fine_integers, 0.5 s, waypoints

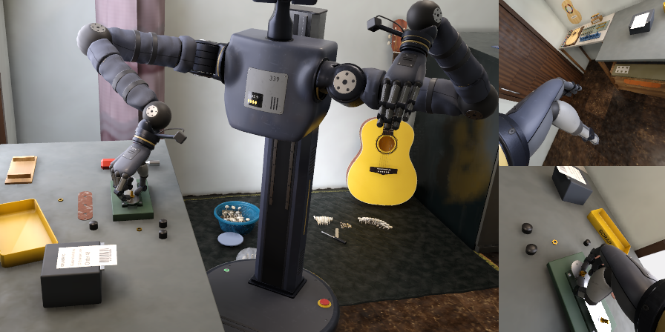R 505 -176 35, -1 0 -100, 98 -19 -1, 7, tips 18 31 106, 18 62 108, 6 43 70, -10 41 62, -22 40 56. L 374 411 345, 0 0 -100, -100 0 0, 96, tips 15 12 123, 21 -106 124, 4 -106 125, -13 -107 122, -28 -104 102. Camera 1607 669 740, -83 -39 -40, -45 89 6
50465,-17614,3508,-24220,-19957,170,652,1757,3117,10643,1768,6244,10844,634,4293,7046,-985,4068,6189,-2203,3956,5558,37420,41067,34543,22201,-22203,7,9600,1502,1198,12309,2111,-10566,12424,401,-10620,12530,-1256,-10690,12154,-2816,-10437,10222

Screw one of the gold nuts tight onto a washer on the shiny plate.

50629,-17647,3536,-14494,-27849,58,654,1755,3112,10630,1768,6241,10743,633,4364,7364,-982,4019,6617,-2115,3956,5849,37405,41037,34570,22226,-22189,-3,9600,1502,1198,12309,2111,-10566,12424,401,-10619,12530,-1256,-10690,12154,-2816,-10436,10222
